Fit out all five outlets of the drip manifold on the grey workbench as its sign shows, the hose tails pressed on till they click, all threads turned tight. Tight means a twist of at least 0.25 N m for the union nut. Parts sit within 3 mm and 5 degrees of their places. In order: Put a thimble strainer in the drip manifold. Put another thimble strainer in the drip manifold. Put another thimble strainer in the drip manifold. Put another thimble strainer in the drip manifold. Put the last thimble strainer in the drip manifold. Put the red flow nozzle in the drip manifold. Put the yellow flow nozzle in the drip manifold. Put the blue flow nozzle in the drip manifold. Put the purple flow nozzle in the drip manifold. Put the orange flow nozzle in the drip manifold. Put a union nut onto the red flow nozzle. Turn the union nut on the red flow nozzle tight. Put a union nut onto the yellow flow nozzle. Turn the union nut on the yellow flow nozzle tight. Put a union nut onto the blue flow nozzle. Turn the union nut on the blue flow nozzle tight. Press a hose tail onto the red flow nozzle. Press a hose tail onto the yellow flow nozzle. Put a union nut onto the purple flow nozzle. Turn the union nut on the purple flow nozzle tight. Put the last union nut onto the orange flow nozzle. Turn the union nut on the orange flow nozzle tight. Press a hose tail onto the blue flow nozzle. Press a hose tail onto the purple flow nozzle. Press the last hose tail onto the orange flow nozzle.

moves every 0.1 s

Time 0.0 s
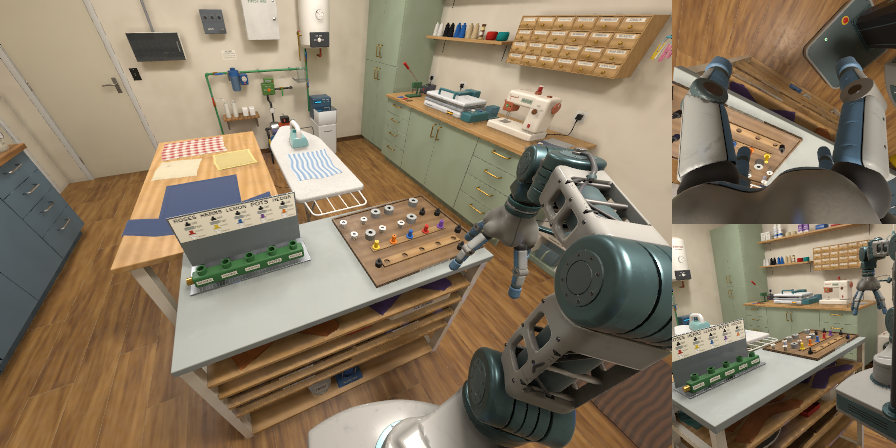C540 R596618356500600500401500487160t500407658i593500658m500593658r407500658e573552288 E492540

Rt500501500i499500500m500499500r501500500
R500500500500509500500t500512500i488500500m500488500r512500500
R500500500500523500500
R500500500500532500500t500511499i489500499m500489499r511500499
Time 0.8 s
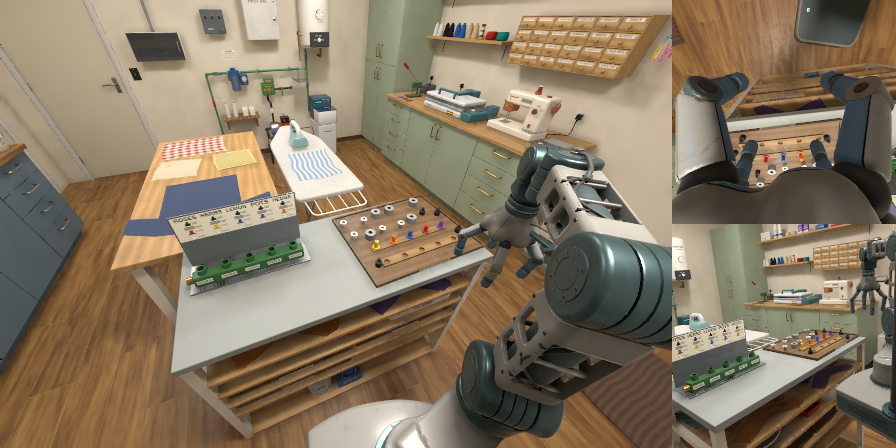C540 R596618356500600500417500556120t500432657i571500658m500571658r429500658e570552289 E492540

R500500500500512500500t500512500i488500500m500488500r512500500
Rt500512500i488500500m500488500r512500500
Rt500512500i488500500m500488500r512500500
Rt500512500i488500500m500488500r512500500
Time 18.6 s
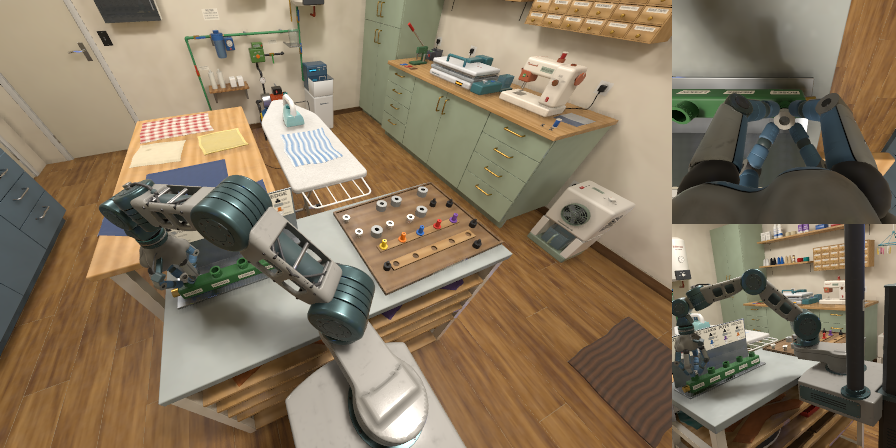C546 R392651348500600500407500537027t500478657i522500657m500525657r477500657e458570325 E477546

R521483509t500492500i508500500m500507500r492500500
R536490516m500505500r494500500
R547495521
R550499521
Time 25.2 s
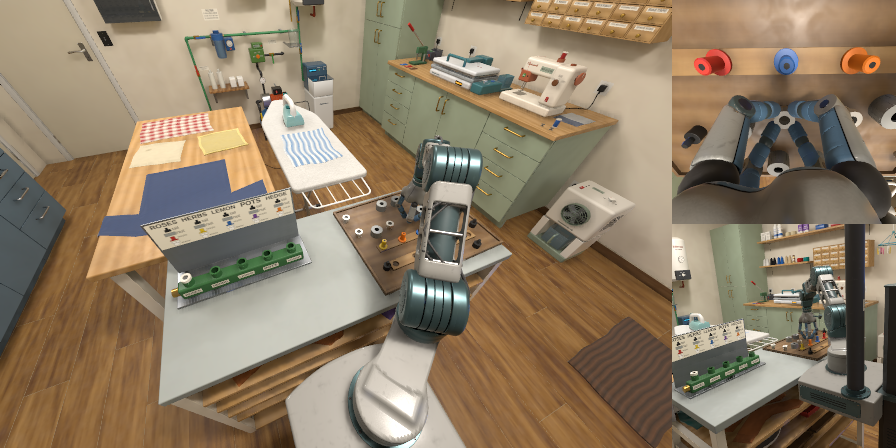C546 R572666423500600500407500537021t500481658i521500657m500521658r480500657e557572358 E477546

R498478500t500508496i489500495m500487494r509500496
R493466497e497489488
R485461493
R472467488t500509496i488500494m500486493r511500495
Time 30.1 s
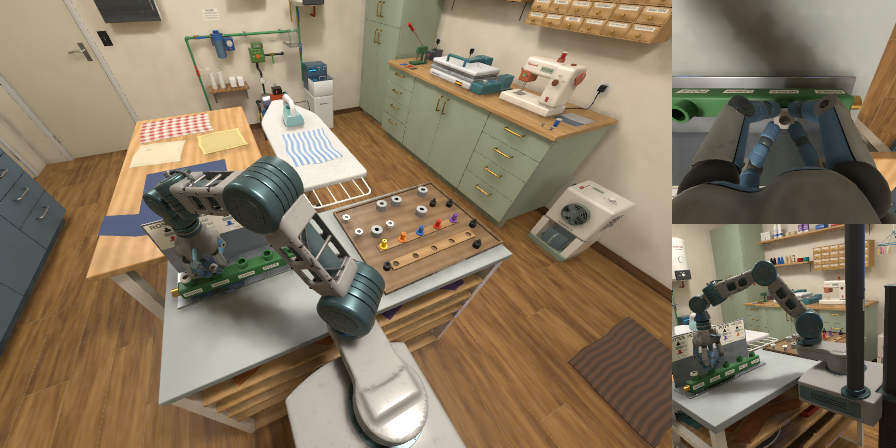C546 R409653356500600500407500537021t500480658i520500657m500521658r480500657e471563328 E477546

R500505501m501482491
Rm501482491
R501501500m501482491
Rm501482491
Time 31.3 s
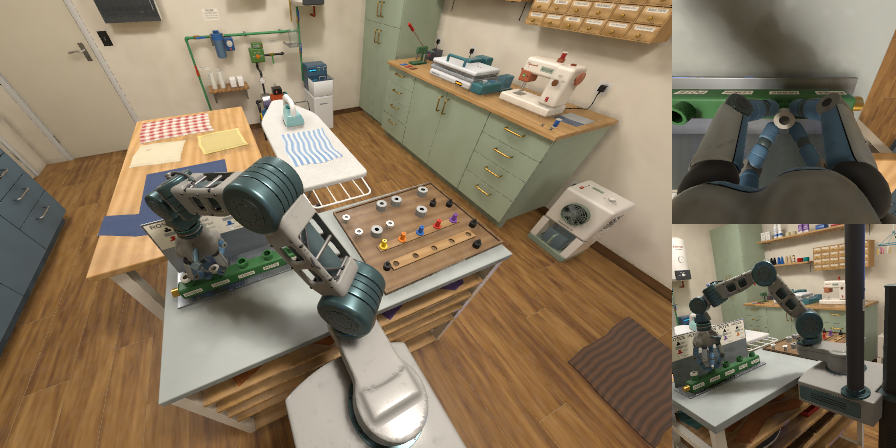C546 R410653356500600500407500537028t500477658i524500657m500524658r477500657e472563329 E477546

R514482506t500493500i506500500m500507500r494500500
R529486512m500507500
R542493517
R549498521r497500500
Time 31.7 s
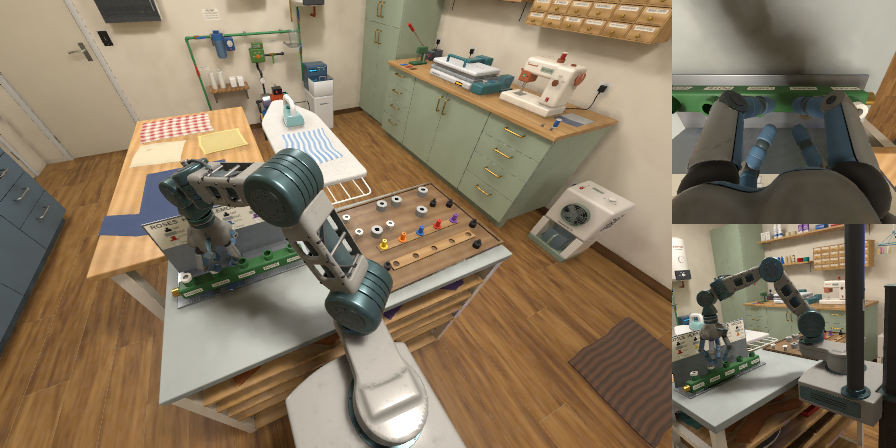C546 R418648360500600501407500537039t500471658i528500657m500529658r472500657e482560329 E477546

R550501521i501500500
R551501522
R552501522
R552501522m500499500
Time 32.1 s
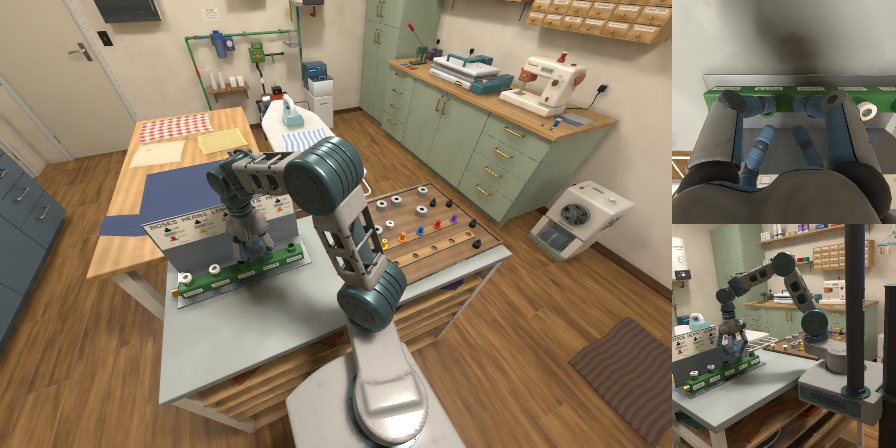C546 R441648369499600500407499537042t500470658i530500657m500531658r470500657e497556331 E477546

R551501521
R551501521
R551501521
R551501522
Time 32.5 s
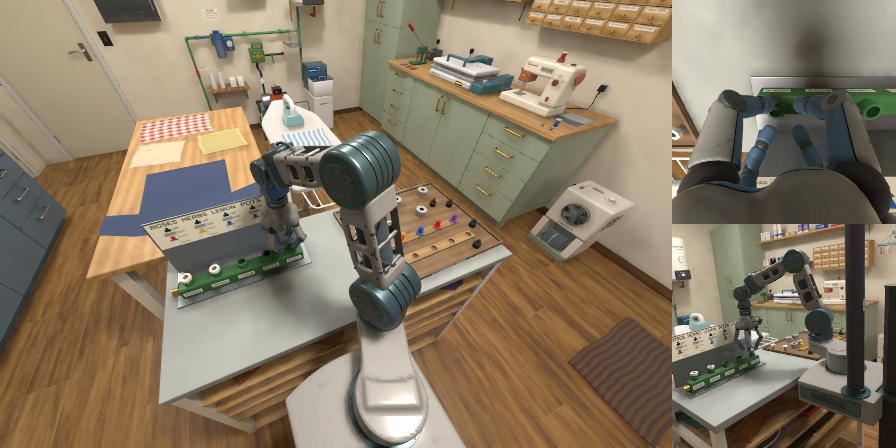C546 R463649378499600500407499537041t500470658i530500657m500530658r470500657e510554332 E477546

R550501522
R550501523
R549501526
R546502530
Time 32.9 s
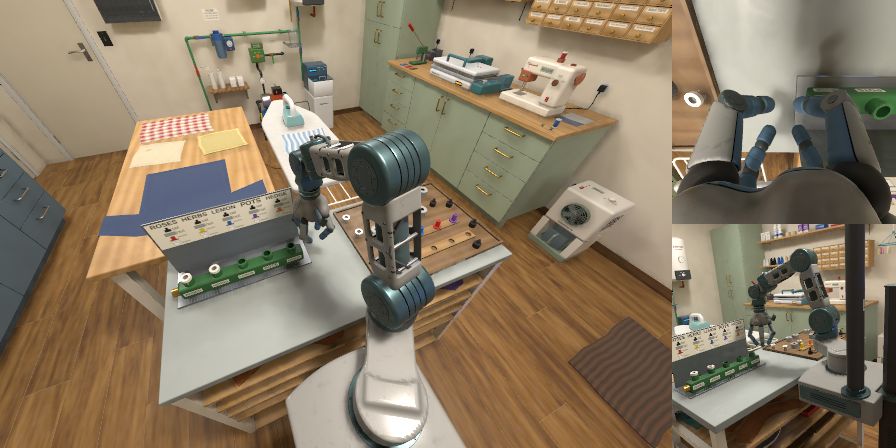C546 R484649388500600500407499537041t500470658i530500657m500530658r470500657e520553333 E477546

R542502535
R538503539
R534503543
R529504546
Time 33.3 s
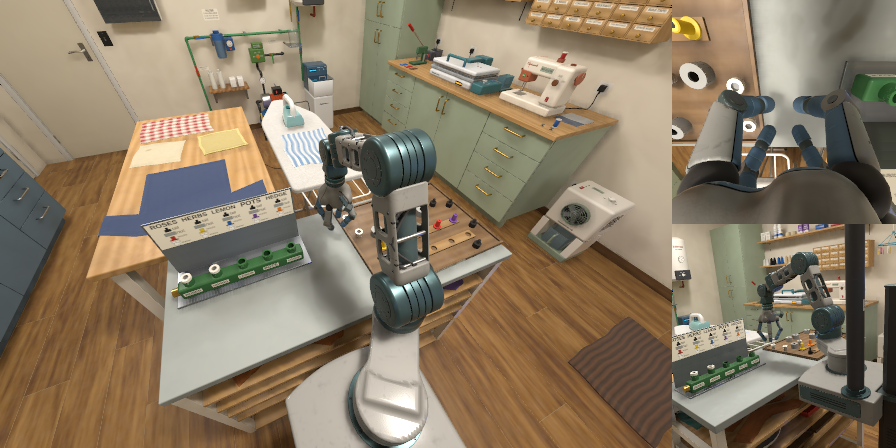C546 R500650404500600500407500537041t500470658i530500657m500530658r470500657e524557342 E477546

R523503545
R518503539
R513502528
R508501518
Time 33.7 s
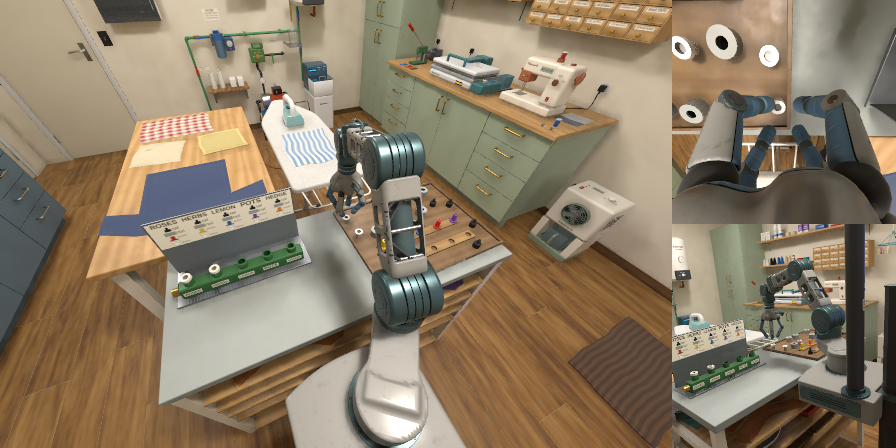C546 R509651420500600499407500537041t500470658i530500657m500530658r470500657e525563353 E477546

R504500510
hold
R500500501
R500500500
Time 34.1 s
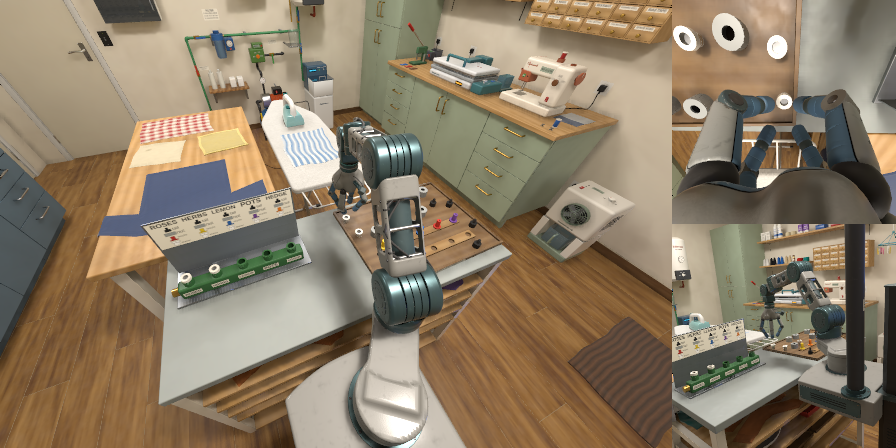C546 R510652422500600500407500537041t500470658i530500657m500530658r470500657e525565355 E477546

hold
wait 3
R500511501
R499523501
R499531500
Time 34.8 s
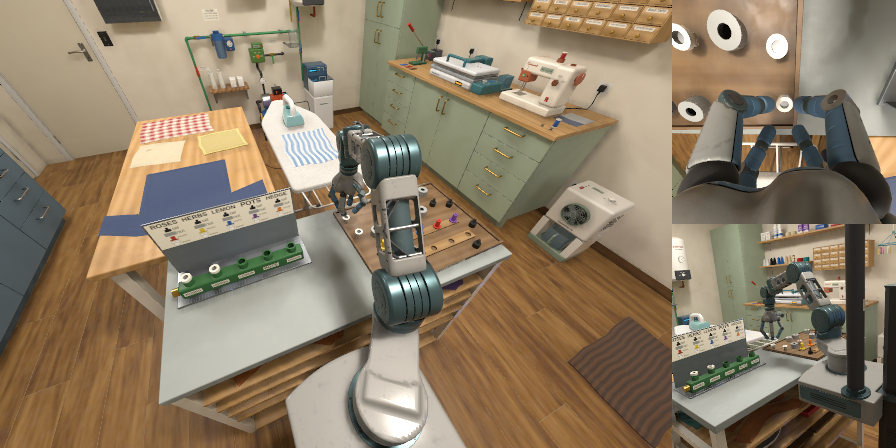C546 R510656423500600500407500537041t500470658i530500657m500530658r470500657e525566357 E477546

R500530500t500502499i499500500m500498499
R500522500t500505498i494500498m500493498r505500498e502508506
R500513500t500501500i499500500m500499500r501500500
R500505500t500504499i495500498m500495498r505500498
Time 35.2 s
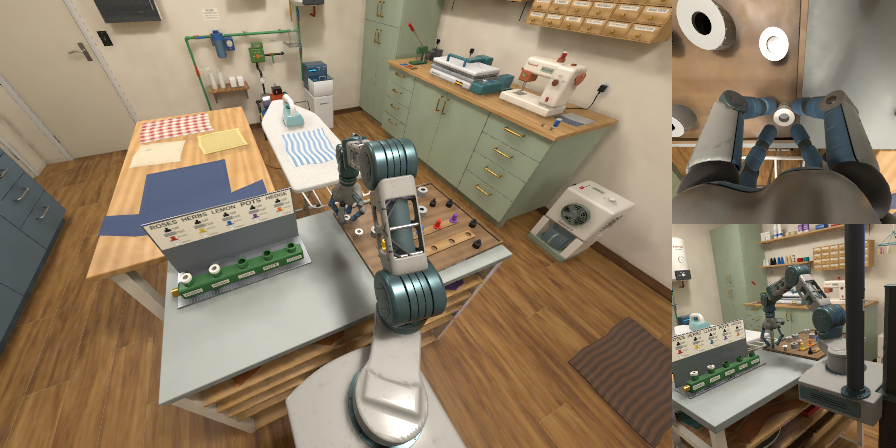C546 R510666423500600500407500537034t500473657i527500657m500526657r472500656e525569359 E477546

Rt500499501i501500501m500502501r500500501
R500500500
Rt500504500i498500501m500498501r502500501
Rt500505500i496500500m500496500r503500500
Rt500505500i495500500m500495500r504500500
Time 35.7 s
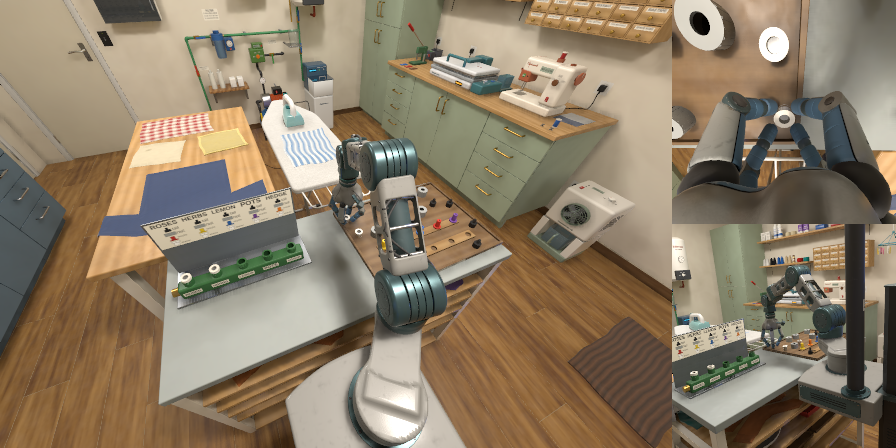C546 R510666423500600500407500537032t500475657i526500657m500526657r474500657e525569360 E477546

Rt500504500i495500500m500495500r504500500
Rt500505500i495500500m500496500r504500500
Rt500500499i498500500m500501500r504500500
Rt500499500i501500500r504500501
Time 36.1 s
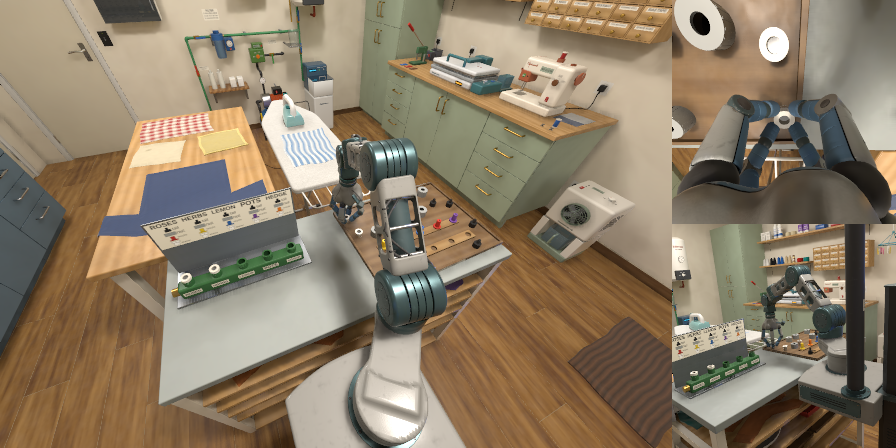C546 R510666423500600500407500537025t500479658i522500658m500523658r478500657e525569360 E477546

Rt500504498i494500497m500493497r504500498
Rt500509497i488500495m500487495r510500495
Ri487500495m500487495
hold
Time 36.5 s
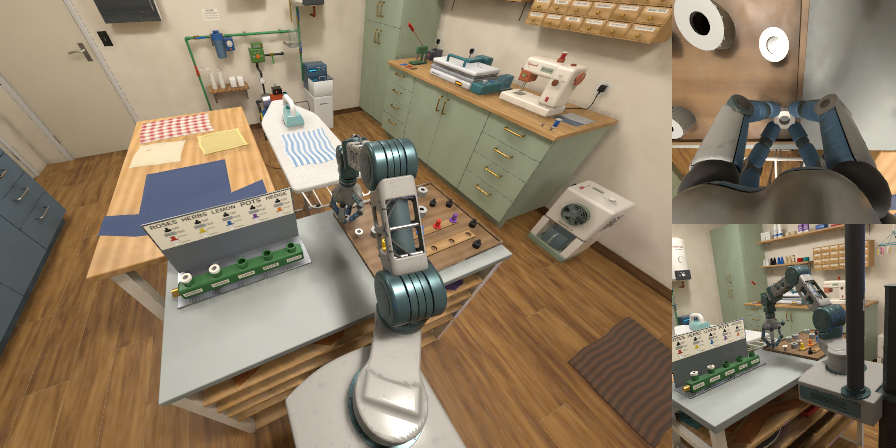C546 R510666423500600500407500537022t500480657i521500657m500522657r479500657e525569360 E477546

hold
R500490500i489500495
R500478499
R497465494
